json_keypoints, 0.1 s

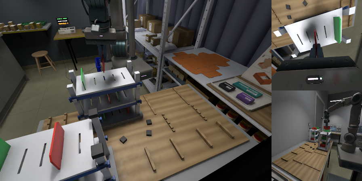R 363 -181 1187, -9 -6 -99, -28 -96 9, 3. Base. Camera 881 -273 1420, -70 33 -63, 44 90 -1
{"arm": {"points": [374.0, -173.8, 1306.5, 365.9, -170.1, 1186.2, 359.5, -192.3, 1188.2]}, "base": [0.0, 0.0, 0.000]}

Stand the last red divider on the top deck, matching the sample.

{"arm": {"points": [390.3, -145.6, 1276.5, 379.7, -140.3, 1156.7, 377.0, -160.3, 1157.7]}}
